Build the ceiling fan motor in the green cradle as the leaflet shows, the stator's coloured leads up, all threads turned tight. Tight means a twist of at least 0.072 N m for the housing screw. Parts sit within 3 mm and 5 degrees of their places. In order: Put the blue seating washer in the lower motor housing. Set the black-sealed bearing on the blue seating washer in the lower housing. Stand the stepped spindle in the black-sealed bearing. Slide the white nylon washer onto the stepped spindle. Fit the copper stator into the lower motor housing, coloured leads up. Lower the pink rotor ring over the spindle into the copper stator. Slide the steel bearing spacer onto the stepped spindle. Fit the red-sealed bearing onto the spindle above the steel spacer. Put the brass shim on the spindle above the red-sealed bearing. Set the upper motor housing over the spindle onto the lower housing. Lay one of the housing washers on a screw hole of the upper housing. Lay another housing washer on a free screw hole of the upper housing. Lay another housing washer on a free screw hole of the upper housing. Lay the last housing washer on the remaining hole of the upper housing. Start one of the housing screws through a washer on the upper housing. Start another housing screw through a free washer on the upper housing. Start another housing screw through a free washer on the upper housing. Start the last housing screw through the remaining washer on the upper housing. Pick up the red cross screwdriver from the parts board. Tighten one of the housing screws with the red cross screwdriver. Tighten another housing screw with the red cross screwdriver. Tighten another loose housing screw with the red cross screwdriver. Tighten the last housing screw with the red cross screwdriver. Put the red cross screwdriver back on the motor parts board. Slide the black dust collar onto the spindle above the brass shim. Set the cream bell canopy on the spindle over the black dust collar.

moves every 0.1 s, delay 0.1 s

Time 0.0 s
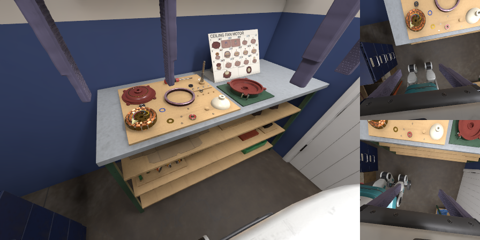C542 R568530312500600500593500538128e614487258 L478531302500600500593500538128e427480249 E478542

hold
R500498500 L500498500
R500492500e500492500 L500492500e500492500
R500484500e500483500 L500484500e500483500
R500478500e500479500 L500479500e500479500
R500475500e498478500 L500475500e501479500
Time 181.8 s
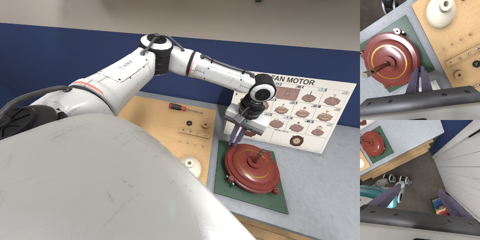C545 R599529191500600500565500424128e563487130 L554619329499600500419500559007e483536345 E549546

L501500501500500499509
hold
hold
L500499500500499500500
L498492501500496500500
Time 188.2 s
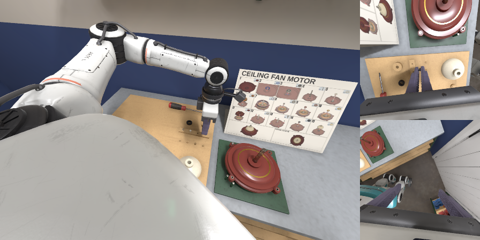C545 R599528191500600500565500424128e563486131 L526612338500600500487500401008e454530350 E549546

L509493480499483500500
L509495480499482500500
L510496480500482500500
L510497480500483500500
L510499479500483500500
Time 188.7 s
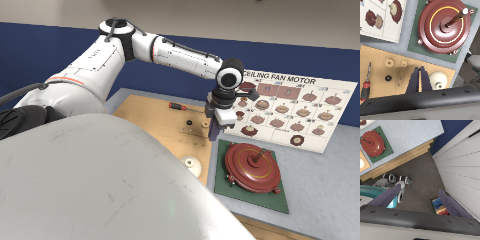C545 R599528191500600500565500424128e563486131 L531608327500600500521500402008e462528349 E549546

L511501478499482500500e519495497
L511501477499482500500
L511501477500483499500
L511502477500483499500
L511502478500482500500
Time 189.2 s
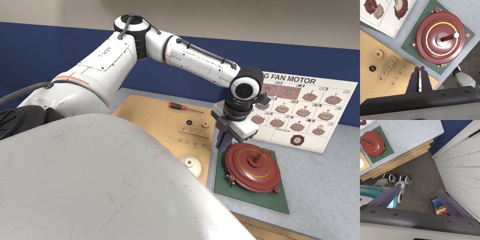C545 R599528191500600500565500424128e563486131 L537609314500600500552500415008e473526347 E549546

L510502480499482500500
L510503481499483500500
L510503481500483500500
L509503480500483500500
L509503482500484499500e516496493
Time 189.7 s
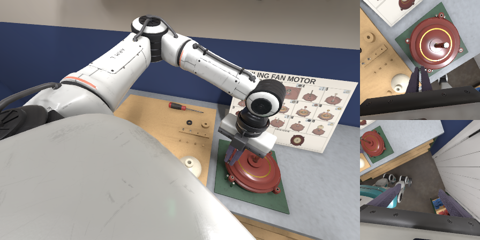C545 R599528191500600500565500424128e563486131 L543610303499600500578500437008e484527344 E549546

L508503485500487499500e515497493
L504501491500492500500
L501501497
hold
hold
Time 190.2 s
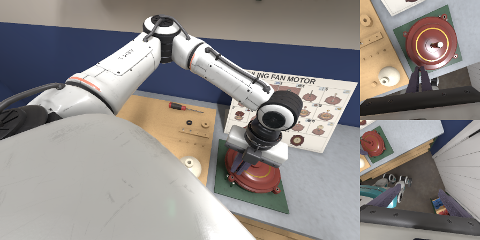C545 R599528191500600500565500424128e563486131 L546611298500600500587500451008e488526342 E549546

hold
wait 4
L497506495
L495511490
L496508492
L499503497
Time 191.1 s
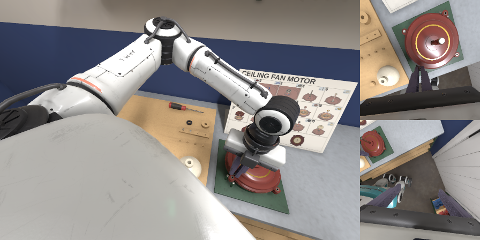C545 R599528191500600500565500424128e563486131 L544614295500600500587500451008e489527342 E549546

L500504500
L500506500
L500505500
hold
hold
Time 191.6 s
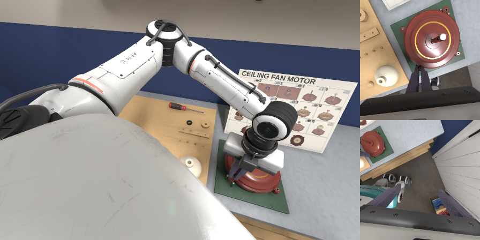C545 R599528191500600500565500424128e563486131 L544615295500600500587500451008e489528342 E549546

L500501500
L500498500
L500497500
hold
hold
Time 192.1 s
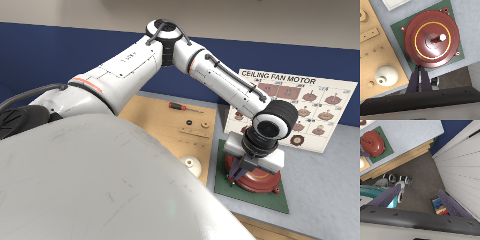C545 R599528191500600500565500424128e563486131 L544614295500600500587500451008e489528342 E549546

L501500500
hold
hold
L500503500
L500506500
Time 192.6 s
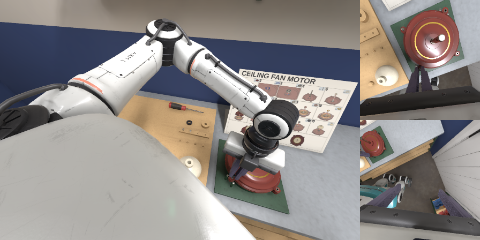C545 R599528191500600500565500424128e563486131 L544615295500600500587500451008e489528342 E549546

L500505501
hold
L500500500
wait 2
L500503500
L499505500500504500500
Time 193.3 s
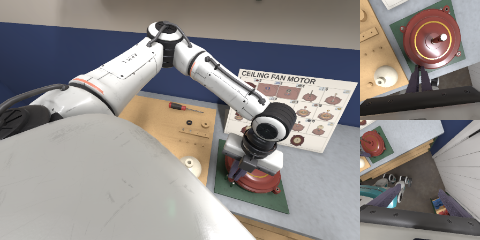C545 R599528191500600500565500424128e563486131 L544616295500600500587500451008e489529342 E549546

L499504500500523500500
L500502501500543499500e499498500
L500501501500552500500
L500501501501553500500
L500500501501553500500
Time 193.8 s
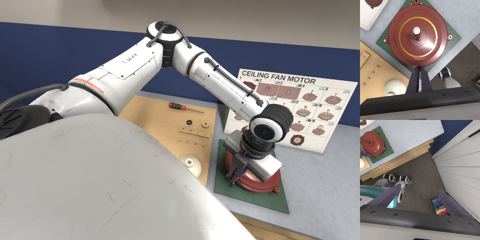C545 R599527191500600500565500424128e563486131 L544617295500600499539499408008e489530342 E549546

L500500501501554500500e500499500
L500500501501554500500
L500500501501554500500
L500500501501554500500e500498500
L500500501501554500500
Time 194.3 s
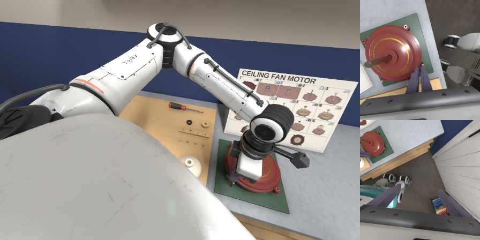C545 R599527191500600500565500424128e563486131 L544617295500600500440500420008e489530342 E549546

L500500502501554500500
L500500502501553500500
L500500502501553500500e500498500
L500500502501554500500
L500500502501554500500
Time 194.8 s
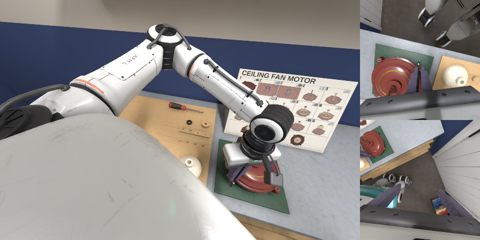C545 R599527191500600500565500424128e563486131 L544618295500600500401500510008e489530342 E549546

L500500502500554500500e501500499
L500500501500554500500
L500500501501550500500
L500500501501530500500
L500500501500510500500
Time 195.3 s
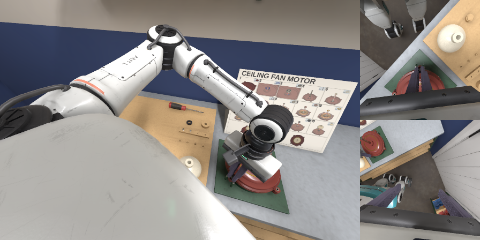C545 R599528191500600500565500424128e563486131 L544618295500600500452500588008e489531342 E549546

hold
hold
L500500501500499500510
L500500501500499500508
hold
L500500501501500500500
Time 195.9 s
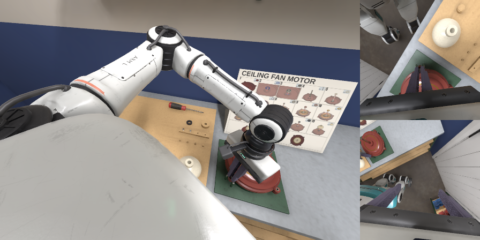C545 R599528191500600500565500424128e563486131 L544618295500600499455501589010e489531342 E549546

hold
hold
L500499500500499500500
L499493503500496500500
L496487507500493500500
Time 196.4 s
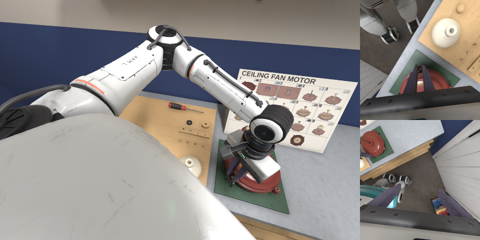C545 R599528191500600500565500424128e563486131 L544616296500600500453500588016e488530343 E549546

L493489512500488500500e486491505
L491494516500483500500e485494505
L491497517500482500500e483496506
L490498517500482500503
L490497517500482500500
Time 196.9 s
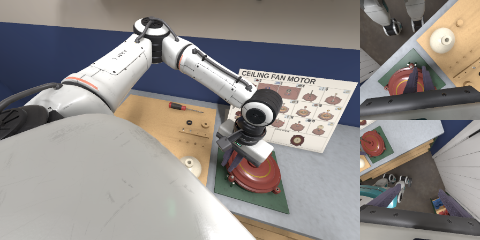C545 R599528191500600500565500424128e563486131 L539613304500600500429500571016e479527346 E549546

L490497518500482500500
L490498519500482501500
L489498519500482501500
L490498518500482500500
L491499517500482500500
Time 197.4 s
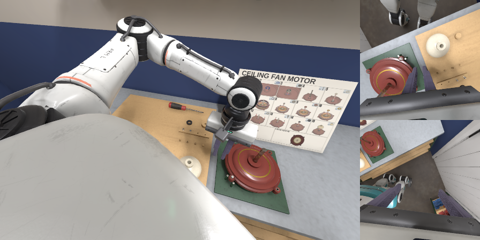C545 R599528191500600500565500424128e563486131 L533611314500600500409500542019e468528348 E549546

L491500516500482500500
L491500516500482500500
L491500517500482500500e485497501
L490500517500482500500
L490500517501483500500
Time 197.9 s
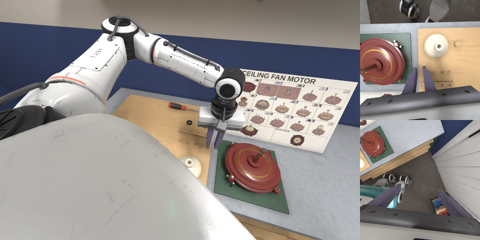C545 R599528191500600500565500424128e563486131 L528611323501600499400501508019e459528349 E549546

L490501518501483501500
L490501519500482501500
L489503519500482500500
L489504519500482500500
L489504519500482500500
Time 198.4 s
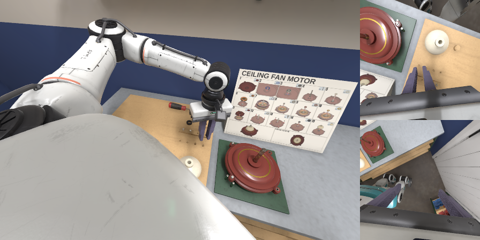C545 R599528191500600500565500424128e563486131 L522613334500600500404500473019e451529349 E549546

L490504518500482500500
L491504515500482500500
L492504514500482500500
L492505515501482500500e492500499
L492506515501482500500e493500499
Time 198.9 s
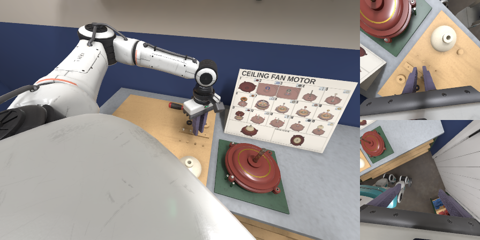C545 R599528191500600500565500424128e563486131 L517615343500600500419500441019e444531349 E549546

L492506515500483500500e492502499
L491506515500482501500e494504499
L491506515500482500500e492502498
L492506514500484500500
L494505512500487500500
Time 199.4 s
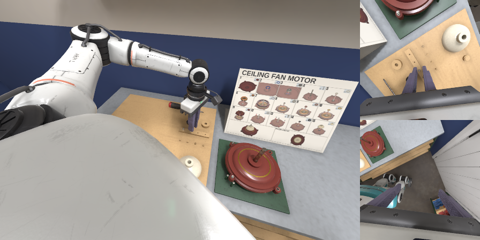C545 R599527191500600500565500424128e563486131 L513617351500600500443500418019e440531348 E549546

L496503507500492500500
hold
hold
hold
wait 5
Re501495497 L501508499e504496501
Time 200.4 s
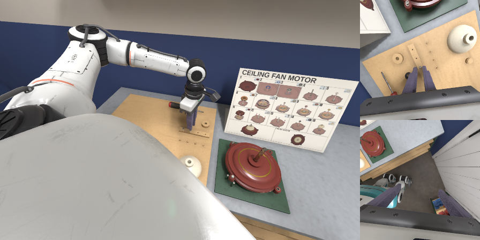C545 R599527191500600500565500424128e563486131 L511618353500600500449500414019e439532348 E549546

L501516498
L500516499
L500511500
L500505500
hold
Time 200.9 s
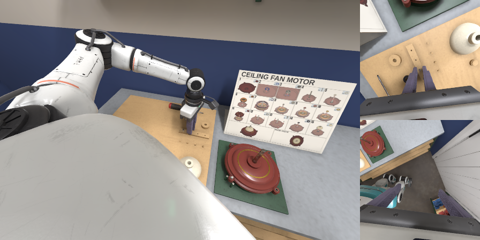C545 R599529191500600500565500424128e563487130 L512627352500600500449500414019e441534349 E549546

hold
L500499500500500500481
hold
hold
hold
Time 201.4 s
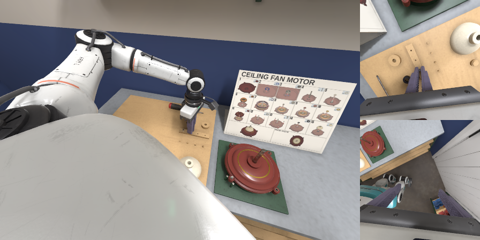C545 R599529191500600500565500424128e563486130 L512627352500600500449500414008e441534349 E549546

hold
hold
L500490500
L502479499500499500500
L507472494500494500500
L512468488500488500500
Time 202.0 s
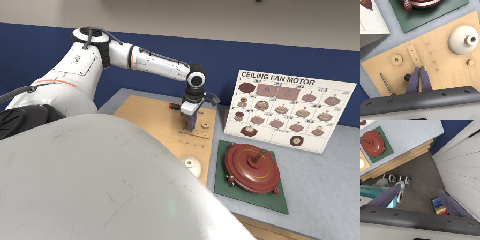C545 R599529191500600500565500424128e563486130 L513619351500600500453500412008e440532348 E549546

L516464484500484501500
L518462482500483501500e516483501
L519461482500482500500e518481500
L520461483500482500500e518481499
L520463482499482500500e519482498
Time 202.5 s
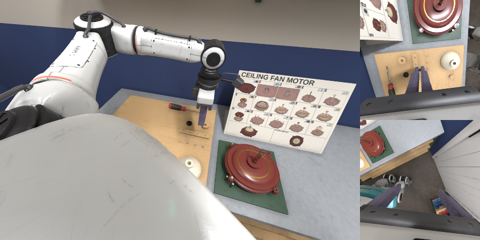C545 R599529191500600500565500424128e563487130 L523598342500600501484501401008e449523348 E549546

L520466481499482500500e521482497
L521471480500482500500e523482496
L523475478500482500500
L526479476499482500500
L529483473499482500500
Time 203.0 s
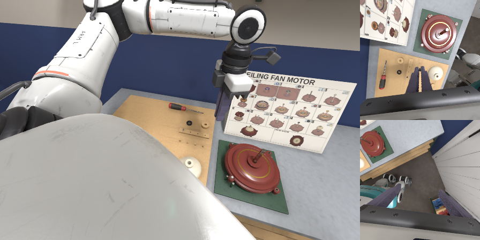C545 R599529191500600500565500424128e563486130 L536581330500600500519500402008e463514346 E549546

L531490470500482500500
L533495469500482499500e537487487
L533502469500482499500e537489485
L533508470500482499500e537495485
L531514471500483499500e535500485
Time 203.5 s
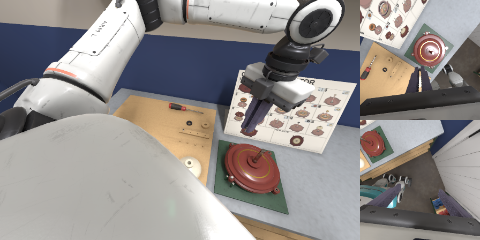C545 R599529191500600500565500424128e563486130 L554580313499600500552501414008e484508338 E549546

L529518473500483499500e532503485
L526522475500482499500e529506486
L524526477500482499500e528509486
L523530478499482499500e527510485
L523533479499482499500e528514484
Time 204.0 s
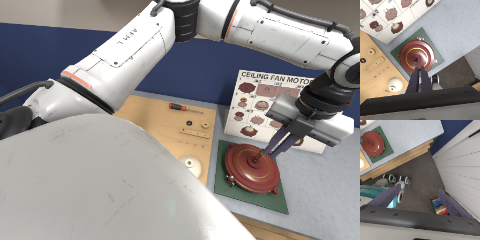C545 R599529191500600500565500424128e563486130 L568594299499600500578501437008e502512329 E549546

L522535479500482499500e527518484
L521535480500483499500e525518483
L519531483500485499500
L515525486500488499500
L508513492500493499500
